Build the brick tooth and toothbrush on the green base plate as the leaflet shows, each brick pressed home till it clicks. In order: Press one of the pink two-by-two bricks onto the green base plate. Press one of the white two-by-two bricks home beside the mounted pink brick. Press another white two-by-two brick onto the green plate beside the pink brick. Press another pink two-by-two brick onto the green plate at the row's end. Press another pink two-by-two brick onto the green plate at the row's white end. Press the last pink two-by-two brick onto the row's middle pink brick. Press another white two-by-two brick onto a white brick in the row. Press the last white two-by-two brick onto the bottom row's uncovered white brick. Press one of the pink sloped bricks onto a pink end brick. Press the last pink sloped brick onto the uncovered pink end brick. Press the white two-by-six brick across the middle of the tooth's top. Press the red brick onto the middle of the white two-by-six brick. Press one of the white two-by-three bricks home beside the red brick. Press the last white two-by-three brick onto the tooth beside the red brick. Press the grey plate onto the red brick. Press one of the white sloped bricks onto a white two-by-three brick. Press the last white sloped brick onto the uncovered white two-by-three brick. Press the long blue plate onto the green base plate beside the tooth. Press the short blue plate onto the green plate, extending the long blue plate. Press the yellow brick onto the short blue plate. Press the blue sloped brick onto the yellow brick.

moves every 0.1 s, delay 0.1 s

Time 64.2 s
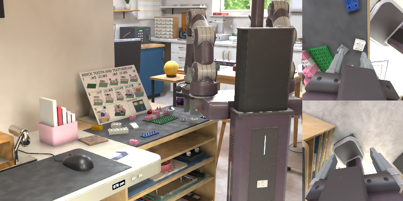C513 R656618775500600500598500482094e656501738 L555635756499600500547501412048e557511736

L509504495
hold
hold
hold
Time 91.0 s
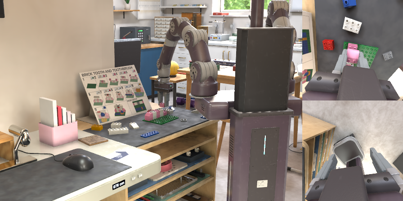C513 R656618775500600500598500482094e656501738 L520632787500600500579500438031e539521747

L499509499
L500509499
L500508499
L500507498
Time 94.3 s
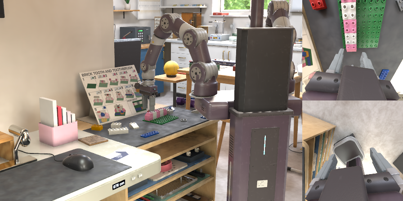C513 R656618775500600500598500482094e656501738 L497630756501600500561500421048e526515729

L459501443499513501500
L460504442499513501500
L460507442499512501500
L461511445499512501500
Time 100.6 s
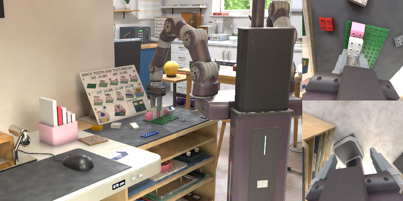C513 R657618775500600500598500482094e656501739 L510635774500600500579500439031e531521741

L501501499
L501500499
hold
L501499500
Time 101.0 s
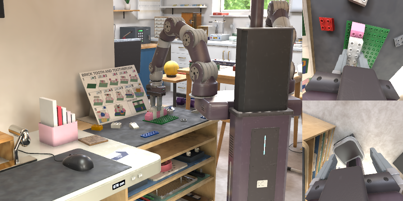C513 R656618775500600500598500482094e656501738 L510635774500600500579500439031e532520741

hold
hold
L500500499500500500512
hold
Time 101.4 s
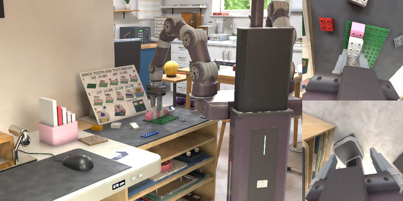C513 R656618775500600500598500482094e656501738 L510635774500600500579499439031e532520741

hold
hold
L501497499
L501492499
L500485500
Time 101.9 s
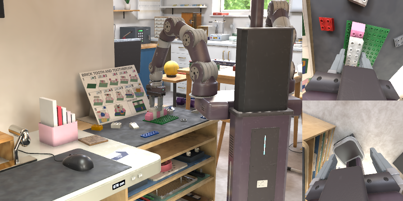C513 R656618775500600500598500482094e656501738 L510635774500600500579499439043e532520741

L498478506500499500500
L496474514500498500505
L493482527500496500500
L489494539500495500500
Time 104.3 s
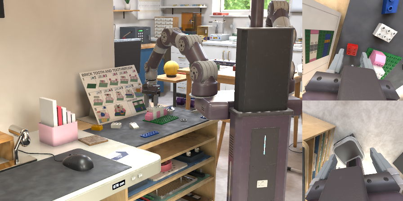C513 R656618775500600500598500482094e656501738 L503639798500600500586500449048e528535754

L500519500
L500513500501500501500
L501506499
hold
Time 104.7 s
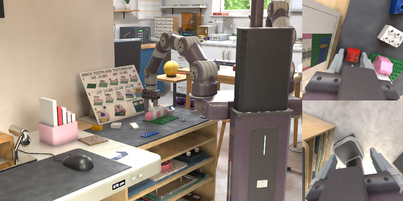C513 R656618775500600500598500482094e656501738 L502645798500600500586500449048e527539756

hold
hold
L500499499500500500472
hold
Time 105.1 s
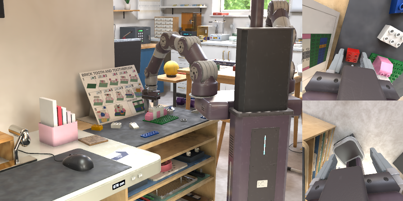C513 R656618775500600500598500482094e656501738 L503646798500600500586500449031e527539756

hold
hold
L501495500500500500490
L501489500
L501477496
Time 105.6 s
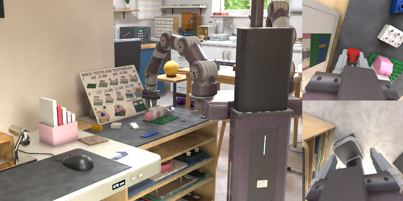C513 R656618775500600500598500482094e656501738 L503645798500600500586500449031e528538755

L503464490500501500500
L507458479500503499500
L510461467499505499500
L512471459499506499500
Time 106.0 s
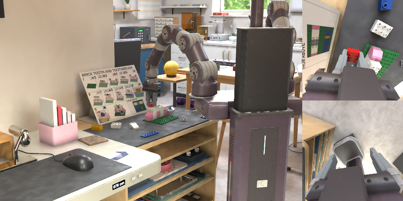C513 R656618775500600500598500482094e656501738 L504630792500600501584501446031e531523746

L513485456499506499500
L511497463499505499500
L508505474498503500500
L505506485499502500500
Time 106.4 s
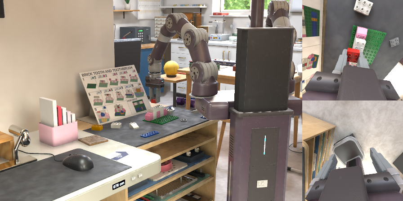C513 R656618775500600500598500482094e656501739 L509625776501600501580500440031e534515737

hold
L501500498
hold
hold
L501502499499500500500
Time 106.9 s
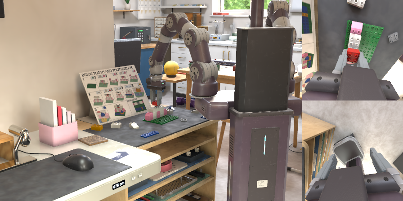C513 R656618775500600500598500482094e656501739 L510626774501600500579500439031e534515737

L501504499
L500504500
L500503500
L501502499
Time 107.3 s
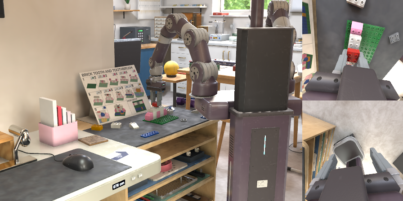C513 R656618775500600500598500482094e656501738 L510628774501600499579499439031e534516738

L501502499
L501504499
L501507499
L501509499
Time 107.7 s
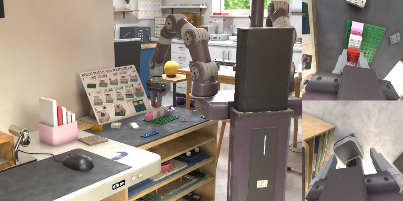C513 R656618775500600500598500482094e656501738 L510629774500600499579499439031e533517739

L501510499
hold
hold
L501505499
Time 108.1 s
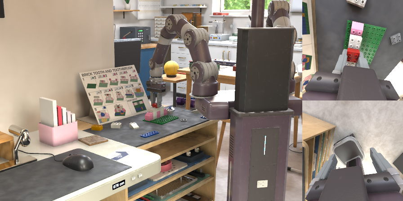C513 R657618775500600500598500482094e656501739 L510630774500600500579500439031e533517739

L501501498
L501500498
hold
hold
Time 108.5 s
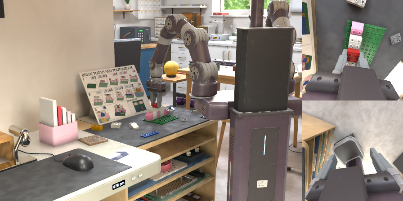C513 R656618775500600500598500482094e656501738 L510630774500600500579500439031e533517739

L501500499500500500513
hold
hold
hold
L500495499
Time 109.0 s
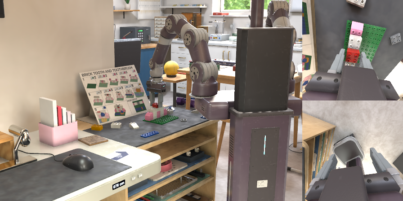C513 R656618775500600500598500482094e656501738 L510630774500600499579499439044e533517739

L500489499
L497483497500496500500
L492479492500490500500
L483482484500479500500
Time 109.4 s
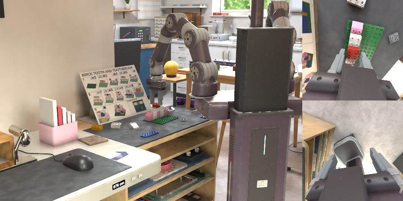C513 R656618775500600500598500482094e656501738 L509626773500600499580500440044e534515737

L472490475500466500500
L464497469500456500505
L460501466500451500500
L459505464500450500500
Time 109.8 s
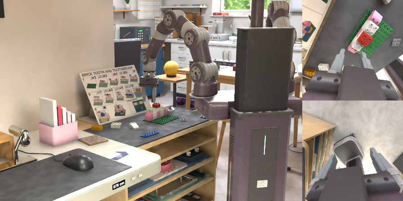C513 R656618775500600500598500482094e656501739 L498621764501600500599499483049e530512730

L458510464500449500500
L458516464499449501500
L458521464499449501500
L459523464500450501500
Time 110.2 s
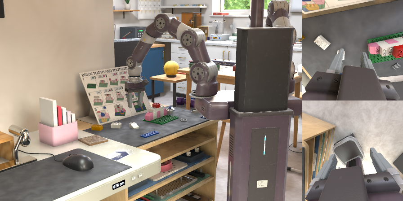C513 R656618775500600500598500482094e656501738 L478627747501600500578499563049e515519722

L461523466500453501500
L468519472499461501500
L478513480499473501500
L488507489500485502500
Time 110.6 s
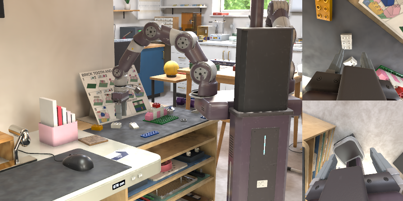C513 R656618775500600500598500482094e656501738 L464635736501600501529499596049e506526718

L496502496500494501500
hold
hold
hold
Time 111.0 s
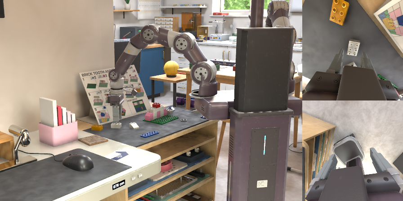C513 R656618775500600500598500482094e656501739 L460637733501600500516500599049e504528717

hold
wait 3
L501504500500500501500
L501511501
L501517501
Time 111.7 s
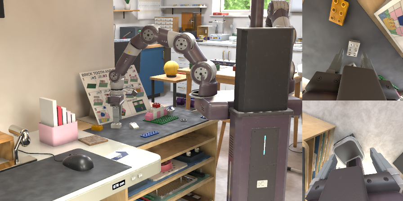C513 R656618775500600500598500482094e656501739 L460639733500600500516500599049e503528717

L501518500
L501513499
L501506499500500501472
hold
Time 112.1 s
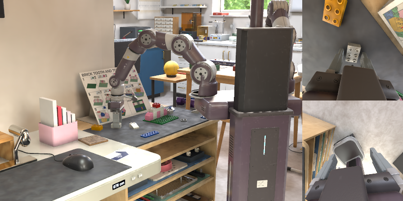C513 R656618775500600500598500482094e656501738 L460646733500600500516500599049e501533718

hold
hold
L501498500500500500490
L502492501500499500490
L506483504500497500500
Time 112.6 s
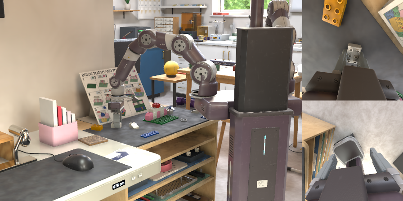C513 R656618775500600500598500482094e656501739 L460646733499600500516500599031e501533718

L517470512500489500500
L529459521500480499500
L542454530500472499500
L550457537501467499500
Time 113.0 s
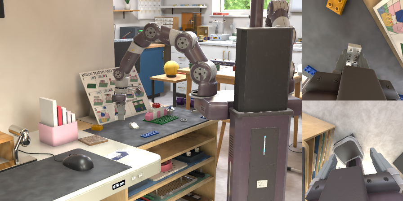C513 R656618775500600500598500482094e656501739 L467634739499600500500500600031e509524720

L553470540501464498500
L553482541501463498500
L551494539501465498500
L547502535501468498500
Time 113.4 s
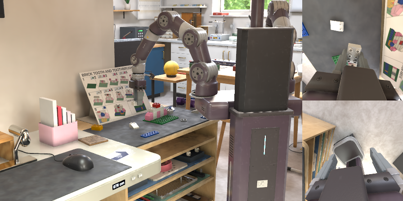C513 R656618775500600500598500482094e656501739 L491620757499600499445500583031e528512727

L536505526501476499500
L523505516501485499500
L511503507501492499500
hold
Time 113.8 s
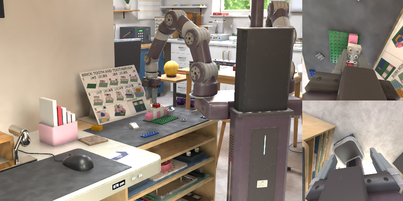C513 R656618775500600500598500482094e656501738 L504622766500600499423500563031e532512732

hold
hold
hold
L501503500
L501507501499500501500
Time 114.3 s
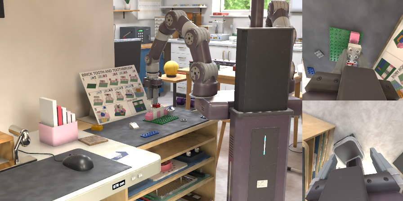C513 R656618775500600500598500482094e656501739 L505623767500600500421501561031e533512732

L501509500
L501508500
L501507500
L501507500
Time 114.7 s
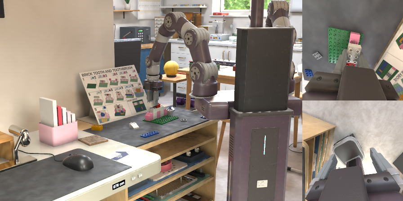C513 R656618775500600500598500482094e656501739 L505626767500600499421501561031e532514734

L501505500
L501503500
L501504499
L501507499
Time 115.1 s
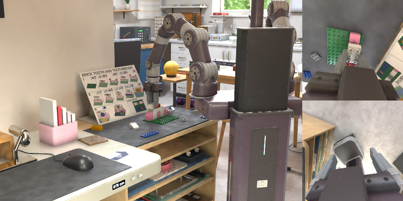C513 R656618775500600500598500482094e656501739 L505629768500600499421500561031e531516735

L501508499
L501509499
L501508499
L501507499
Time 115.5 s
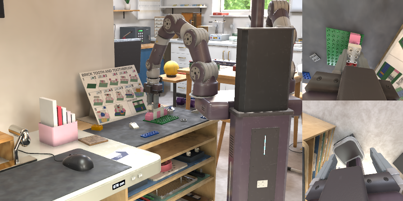C513 R656618775500600500598500482094e656501739 L505630768499600499421500561031e530517736

L501503499
L501500499
L501499499
hold
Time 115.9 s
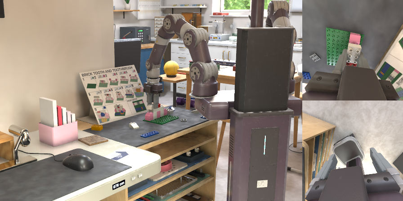C513 R656618775500600500598500482094e656501739 L505630768499600499421500561031e531517736

hold
L501499499500500499512
hold
hold
hold
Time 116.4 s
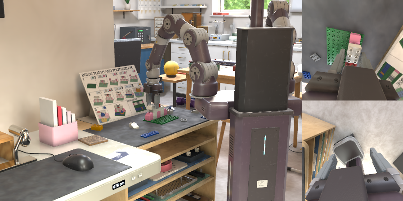C513 R656618775500600500598500482094e656501738 L505630768500600499421501561043e531517736

L500495499
L501488500500501500500
L504479503500506500500
L508470510500515500500
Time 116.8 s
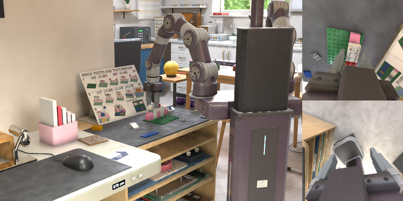C513 R656618775500600500598500482094e656501739 L505628768500600499421501562043e531515735

L514470519500528500500
L520478528500540500500
L523492533500547500505
L525506535500550500500
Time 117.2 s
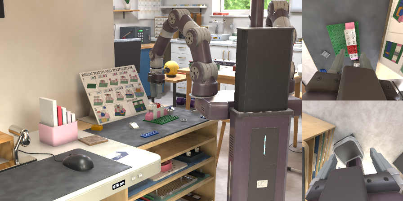C513 R656618775500600500598500482094e656501738 L511617776499600499451501587043e538511734

L526518536501551499500
L526528536501552499500
L524533534501549499500
L522534530501544500500
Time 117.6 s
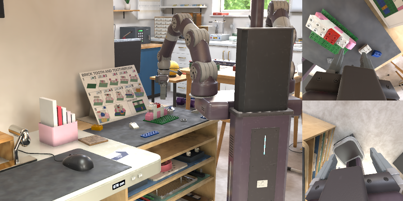C513 R656618775500600500598500482094e656501738 L523625793500600499533501594048e542521749

L518529523501534500500
L511520514501521500500
L505511506501510500500
L502504502
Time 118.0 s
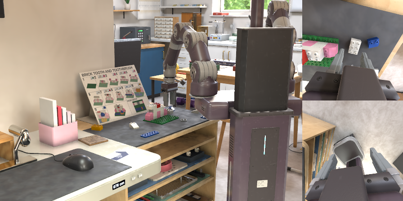C513 R656618775500600500598500482094e656501738 L529636801500600499568501573048e543528755

hold
hold
hold
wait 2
L499499498
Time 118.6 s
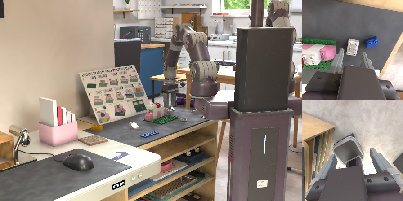C513 R656618775500600500598500482094e656501738 L529637802500600500570500571048e544529756

hold
hold
hold
L500505500
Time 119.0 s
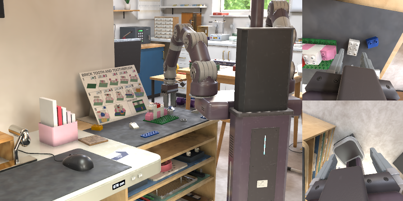C513 R656618775500600500598500482094e656501738 L529637801500600500570500571048e543529756

L500512500500500499500
L500517499
L500519499
L500513500
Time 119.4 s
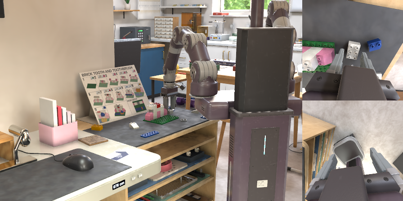C513 R656618775500600500598500482094e656501738 L529644802501600500570500571048e542534758

L500506500500500500472
hold
hold
hold
L500498499500501500490
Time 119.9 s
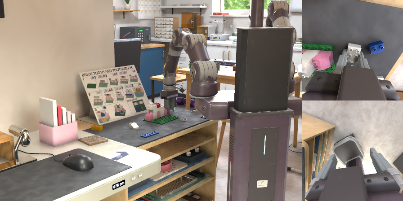C513 R656618775500600500598500482094e656501738 L529646802501600500570500571031e542535759

L500493498500502500500
L498484497500505500500
L495470492500515501500
L492459486500526501500
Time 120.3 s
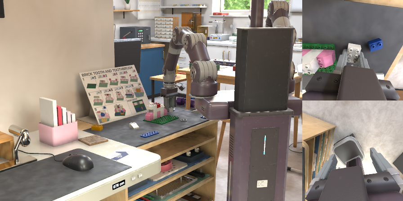C513 R656618775500600500598500482094e656501738 L528641801501600500575500566031e542533758

L488455480500537500500
L486457476499546500500
L484469474499549500500
L484482474499549500500
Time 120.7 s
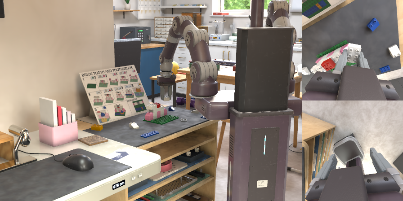C513 R656618775500600500598500482094e656501738 L523623793500600501599500513031e542519747

L485495476499548501500
L487502478499544501500
L490505483499532501500
L494504488499520500500
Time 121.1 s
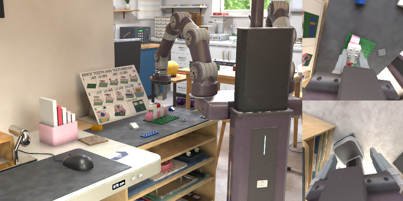C513 R656618775500600500598500482094e656501739 L517621783501600500586499449031e539514740

L497502494500510500500
hold
hold
hold
L501503499
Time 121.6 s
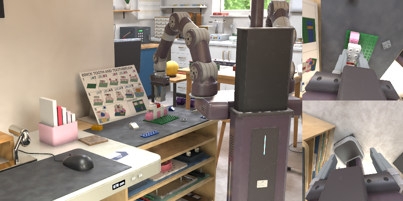C513 R656618775500600500598500482094e656501738 L515623781501600500579499438031e538514739

L501506499499500501500
L501508499
L500509499
L500508499
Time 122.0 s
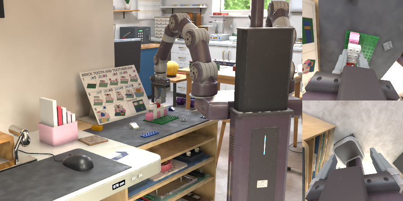C513 R656618775500600500598500482094e656501738 L516626781500600499579499438031e538516741

L499506498
L500504498
L500503499
L500505500
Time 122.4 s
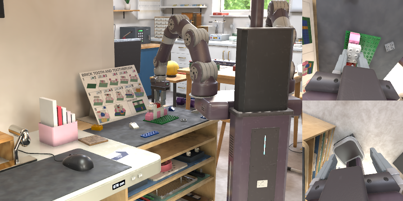C513 R656618775500600500598500482094e656501738 L515629781500600499579499438031e537518742

L500507499
L500509499
L500509499
L500509499
